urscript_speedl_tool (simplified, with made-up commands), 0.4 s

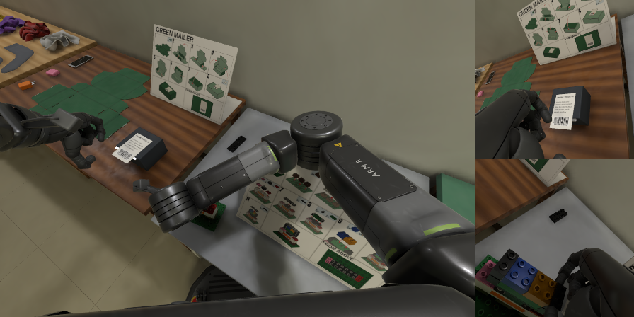R -91 526 227, -3 100 -3, 38 4 92, 16, tips 17 25 107, 18 67 109, 6 45 63, -10 43 56, -22 42 51. L -324 354 275, 1 100 0, 7 0 -100, 28, tips 16 -17 107, 17 -76 108, 6 -44 74, -10 -40 66, -21 -39 59. Base. Camera 635, 0 81 59, 100 0 0

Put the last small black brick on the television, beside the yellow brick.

right: speedl(in_tool([0.001, 0.000, -0.019, 0.00, 0.00, 0.00]), a=5)
right: rq_move(191)
right: set_thumb([-0.003, -0.017, -0.001])
right: set_index([-0.001, 0.018, -0.001])
right: set_middle([0.000, -0.001, 0.005])
right: set_ring([0.000, -0.003, 0.005])
right: set_little([0.001, -0.003, 0.002])
left: speedl(in_tool([0.000, 0.000, 0.000, 0.00, 0.00, 0.00]), a=5)
left: rq_move(181)
left: set_thumb([0.000, 0.000, 0.000])
left: set_index([0.000, 0.000, 0.000])
left: set_middle([0.000, 0.000, 0.000])
left: set_ring([0.000, 0.000, 0.000])
left: set_little([0.000, 0.000, 0.000])
set_base([0.000, 0.000, 0.000])
